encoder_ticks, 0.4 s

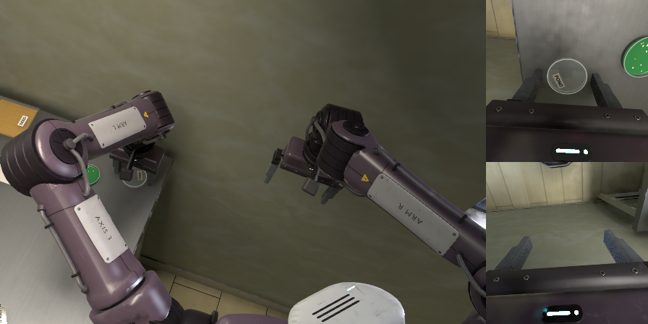R joints 155 -5 -127 88 -46 65 -172, 440 56 259, 0 0 -100, 0 100 0, 110. L joints -43 130 20 99 -56 23 128, 475 394 14, 0 0 -100, 0 100 0, 73. Torso joints 621. Camera -106 230 1086, 56 -6 -83, 26 -94 24
3807,1992,601,3050,1530,2793,93,110,1563,3529,2270,3179,1416,2312,3509,73,621

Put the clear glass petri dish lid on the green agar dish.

3807,1992,601,3050,1530,2793,93,110,1567,3527,2268,3181,1415,2312,3508,55,621
